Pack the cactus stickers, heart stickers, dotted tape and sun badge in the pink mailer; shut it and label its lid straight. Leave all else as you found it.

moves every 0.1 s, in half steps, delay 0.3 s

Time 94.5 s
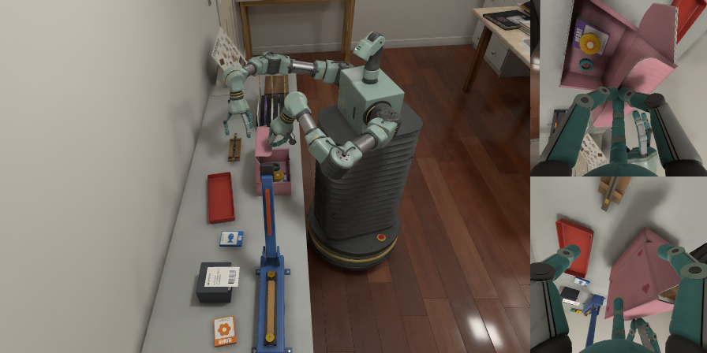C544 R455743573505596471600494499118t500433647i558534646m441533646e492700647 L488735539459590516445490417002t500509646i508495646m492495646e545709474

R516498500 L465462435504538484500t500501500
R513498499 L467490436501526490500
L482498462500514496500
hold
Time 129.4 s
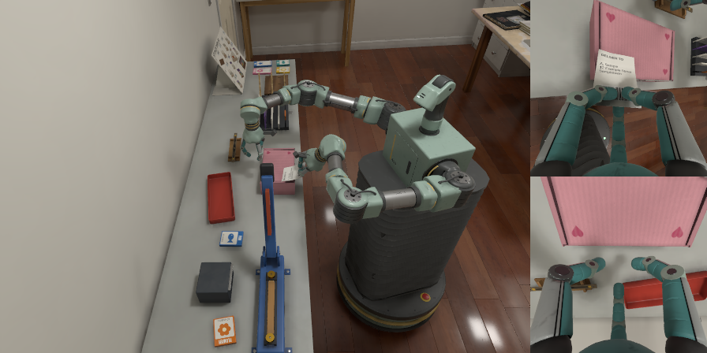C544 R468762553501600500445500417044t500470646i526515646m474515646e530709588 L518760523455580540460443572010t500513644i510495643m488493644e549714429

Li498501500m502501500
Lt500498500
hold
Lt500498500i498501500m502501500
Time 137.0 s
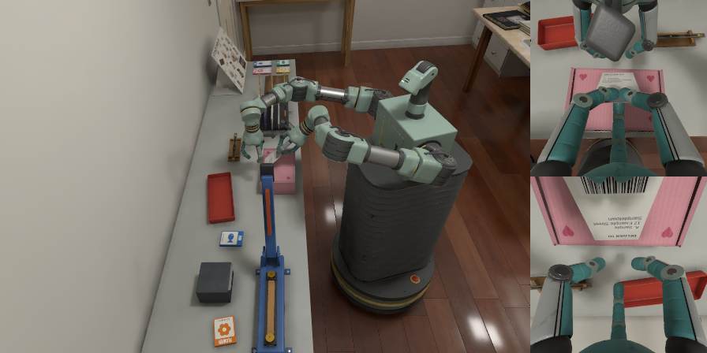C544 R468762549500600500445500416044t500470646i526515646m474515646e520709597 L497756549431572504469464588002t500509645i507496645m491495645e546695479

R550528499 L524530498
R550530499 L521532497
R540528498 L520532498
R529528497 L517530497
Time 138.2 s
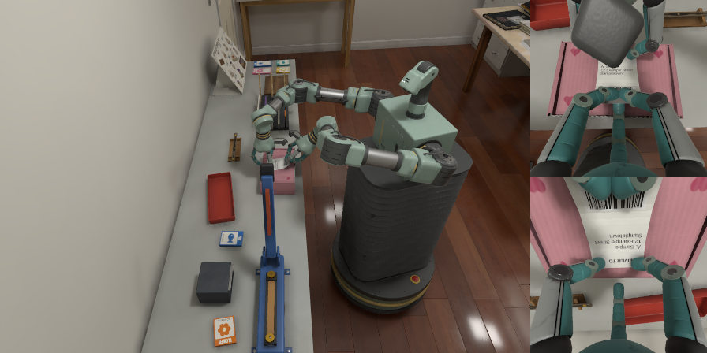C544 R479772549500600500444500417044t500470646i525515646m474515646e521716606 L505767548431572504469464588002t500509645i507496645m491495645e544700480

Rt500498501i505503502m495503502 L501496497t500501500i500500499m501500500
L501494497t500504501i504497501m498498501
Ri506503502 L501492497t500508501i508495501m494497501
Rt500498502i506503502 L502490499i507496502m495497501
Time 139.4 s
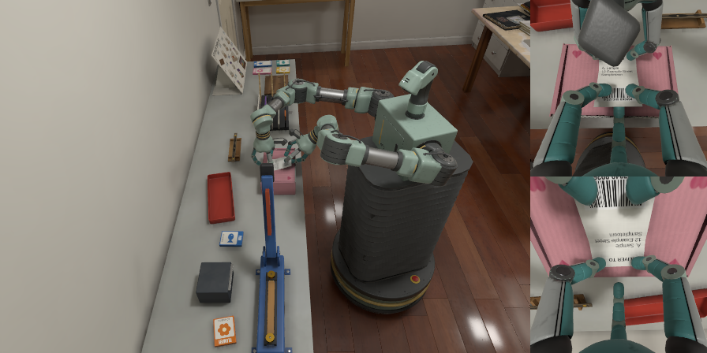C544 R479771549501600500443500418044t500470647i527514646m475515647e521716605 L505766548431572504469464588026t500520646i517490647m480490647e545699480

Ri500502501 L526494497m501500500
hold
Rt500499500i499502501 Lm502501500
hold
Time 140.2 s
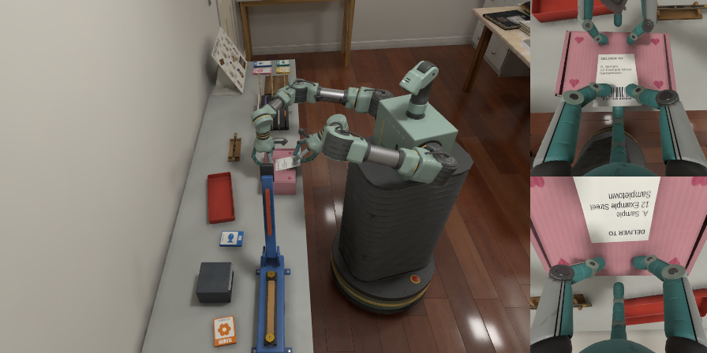C544 R479771549500600499444500417045t500470647i528515647m475515647e521716605 L515765547431572504469464588025t500520646i518490647m482489647e546696481

R501486502 Lm500501500
R501480502i497501500 L497498499
R502478499501498502500t500501500i499499500 L492498498
R503484498i500498500 L485498497
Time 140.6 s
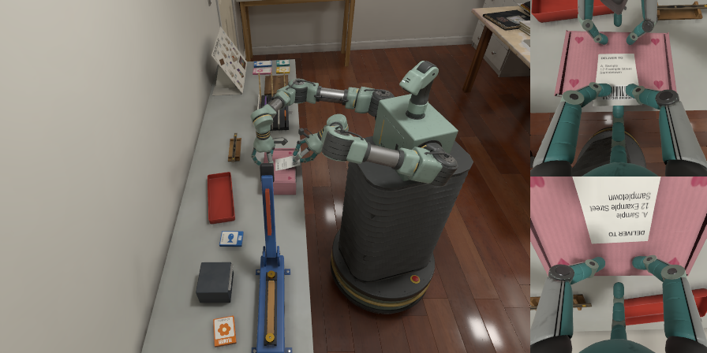C544 R479771549500600499444499417045t500469647i528515647m475515647e521716605 L515765547431572504469464588025t500520646i518490647m483490647e546696481

L476498495
L472498495
Ri501500500 L470500496
L473498497
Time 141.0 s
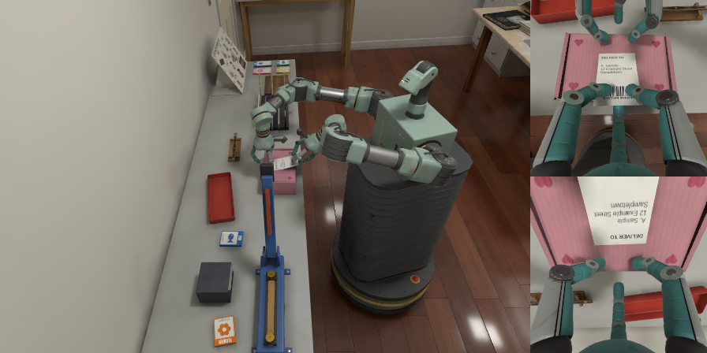C544 R479769549500600500444500417043t500470647i525516647m475515647e521714606 L513766547431572504469464588024t500520646i518490647m483490647e545696481

L477498497
L485496497
hold
hold
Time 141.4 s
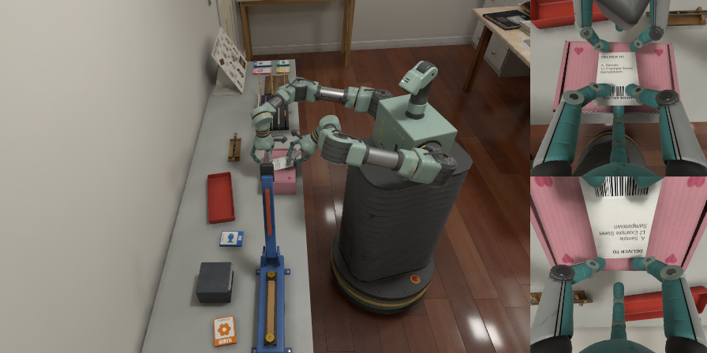C544 R479769549500600500444500417043t500470647i526515647m475515647e521714605 L508766547431572504469465588024t500520646i518490647m483490647e545698479

hold
R502498496 L502498496
R503498494 L501498495
R505504493 L500498493
R507508496 L500498493
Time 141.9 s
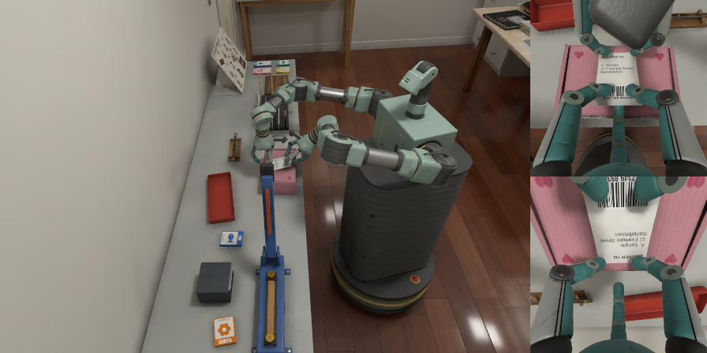C544 R479768549500600500444500417044t500470647i526515647m475515647e521714605 L505766547431572504469464588024t500520646i518490647m483490647e545698479

R510512497 Lm500499500
R511512498
R509512499
R506510499
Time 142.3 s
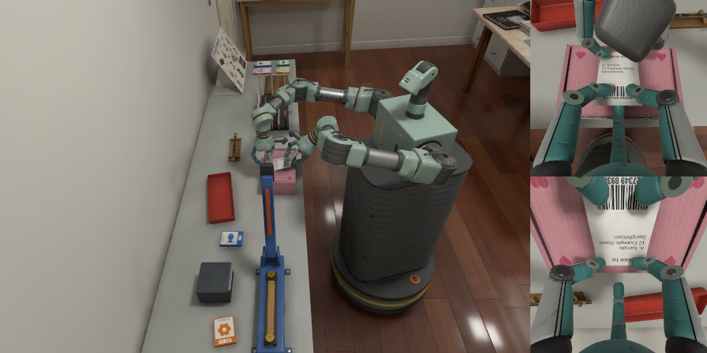C544 R479769548500600500445500417044t500470647i526515647m475515647e521714605 L505766546431572504469464588024t500520646i518490647m483490647e545698478

R504508500
Ri500499500 Lm499500500
L503496498
L506496499
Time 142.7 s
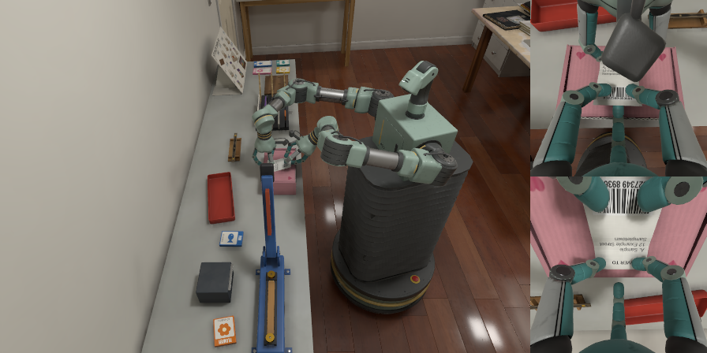C544 R480771548499600500444499417043t500470647i526516647m475515647e521716606 L505766546431572504469464588025t500520646i518490647m483489647e545698478

L508496498m500501500
L511498498
L508498498
Rt500499500i501498500 L508498498
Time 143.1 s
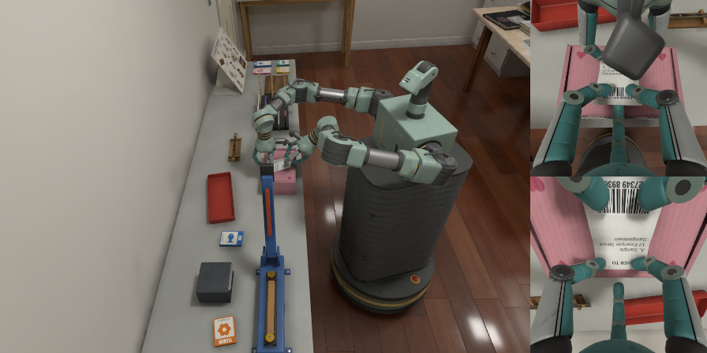C544 R480771548500600500444500417043t500470647i526516646m475515647e521716606 L505766546431572504469464588025t500520646i518490647m482489647e545698478

hold
hold
R504506500
hold
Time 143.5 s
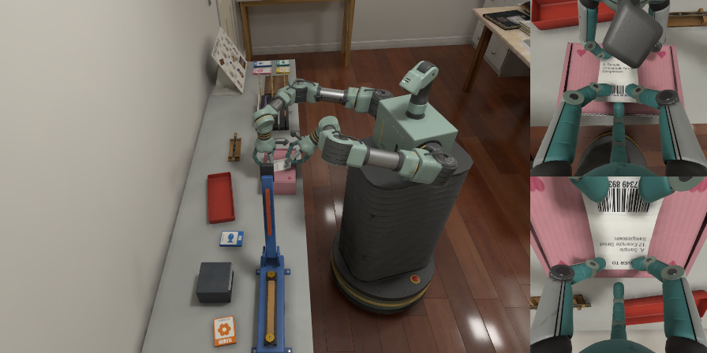C544 R480771548500600500444500417043t500470646i526516646m475515647e521716606 L507766545431572505469464588025t500520646i518490647m482490647e545698478

Ri501498501
hold
L506498499
L509498499
L511496498
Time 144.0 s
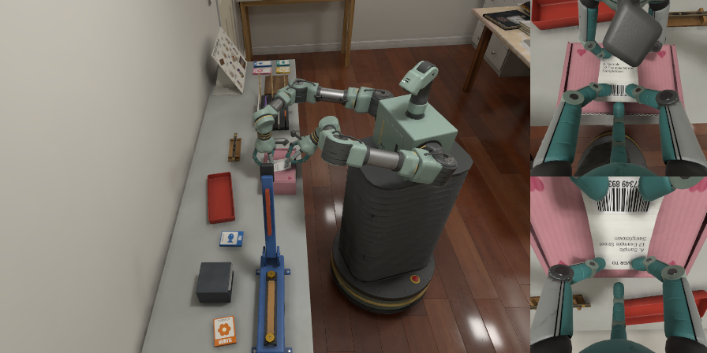C544 R480771548500600500444499417043t500470646i526515646m475515647e521716606 L507766545431572504469464588025t500520646i518490647m482490647e545698478

L512496497
Ri502498501 L515496498
L517498497
Rt500500501 L520498498
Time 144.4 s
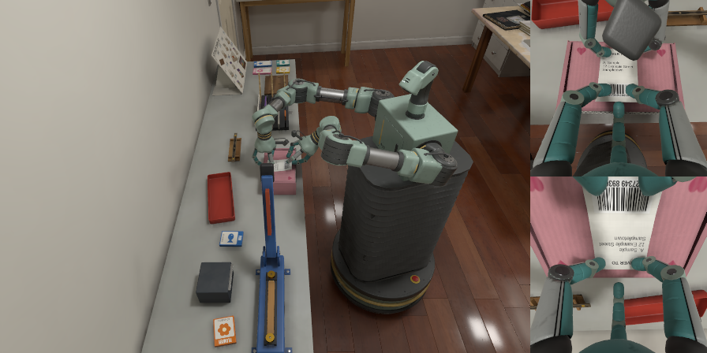C544 R480771548500600499445499417043t500470646i525515646m475515647e521716606 L508766545431572504469464588025t500520646i518490647m482490647e545698478

L521498497
L518498499
hold
hold
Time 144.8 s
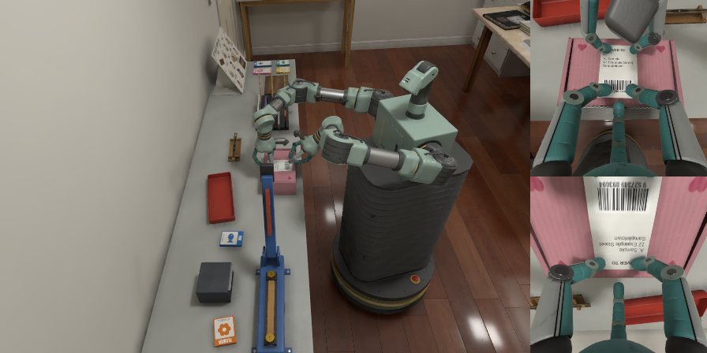C544 R480771548500600499445499417043t500470646i525515646m475515647e521716606 L510766545431572505469464588025t500520646i518490647m482490647e545697478

Ri502498501
hold
L506496494m500499500
R503500498t500499500 L528484477499500498500
R505490497 L549468453499500494500t500503500i503498500m497498500
R512480497 L550458423499500482500
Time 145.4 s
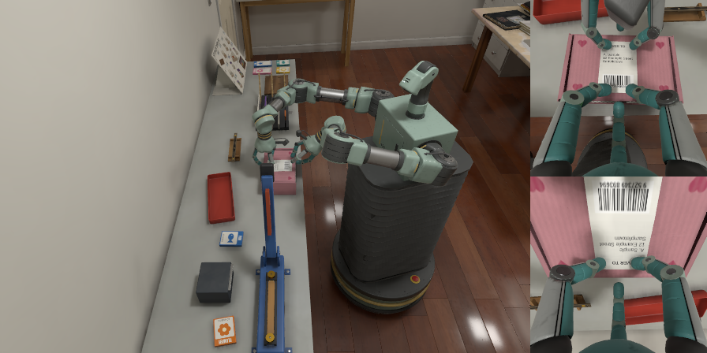C544 R480771548500600500444499417043t500470647i526514647m475515647e521716606 L512766545431572504469464588025t500520646i518490647m482490647e545696479

R526472497i501500500 L534456399498500473500t500504500i503498500m497498500
R548474495i499502499 L518454388499500466500t500504500i503498500m496498500
R566484494t500501500 L511450387498500464500t500504500i504498500
R573498495 L508444398497500467500t500505500i504498500m496498500
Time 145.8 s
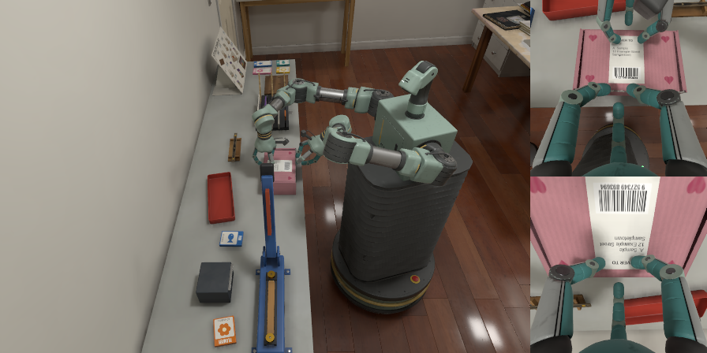C544 R481770548500600500444500417044t500470647i527513647m475515647e521715606 L519762538434575504467466588029t500523646i520489647m481489647e547692472

R567508496 L505438409497500471500i504498500m497498500
R547516498 L501432418498500473500t500505500i505497500m495497500e541482419
R526518497 L498430420499500475500
R510518497 L498428420498500476500t500505500i505497500m495497500
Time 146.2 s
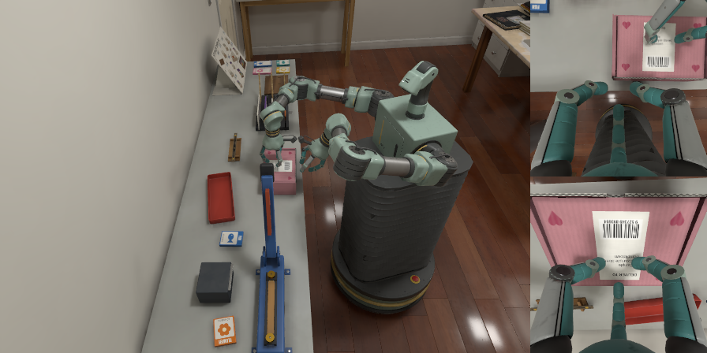C544 R491767547499600500444499417043t500470647i526515647m475515647e523714610 L521754518451587503461475589038t500528646i523486647m477487647e552688448

R503514498 L500430424499500478500
L502450448498500485500
L502476476
R504494500
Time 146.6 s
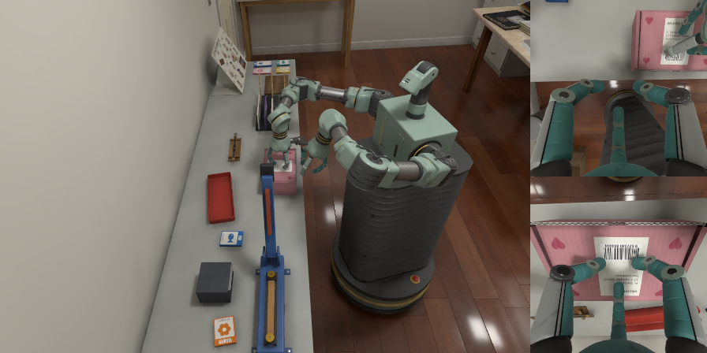C544 R497771547500600500444500417043t500470647i526515647m475515647e523717612 L521742503466594503458482589050t500533646i528484647m472484647e560683434

R507486500
R522486499
R537490497
R536504498
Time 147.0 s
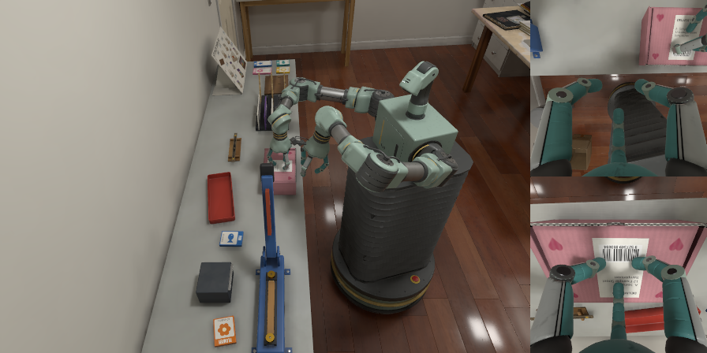C544 R497772546499600500444499417044t500470647i526515647m474515647e523718612 L522736497472596502457486589054t500535646i531482647m470482647e564680430

R522514499
hold
R502506499
hold
